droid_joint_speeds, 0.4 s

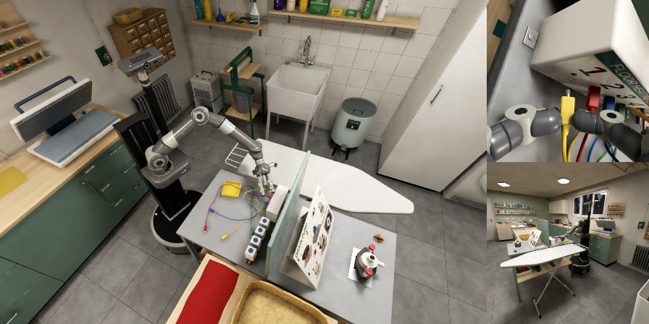R joints -72 54 -38 85 -48 45 115, 685 365 929, 72 -35 -60, 33 -59 74, 8, tips 0 -18 157, 30 94 176, 0 13 160, -30 95 176. Torso joints 709. Base. Camera 1153 -302 2134, -47 46 -75, 73 68 -4

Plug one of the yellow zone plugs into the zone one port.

[0.02, 0.02, 0.01, -0.03, 0.01, 0.00, -0.01, 1.00, 0.000, -0.014, 0.008, 0.000, -0.006, 0.003, 0.000, 0.024, 0.017, 0.000, -0.009, 0.004, 0.000, 0.000, 0.000, 0.000]
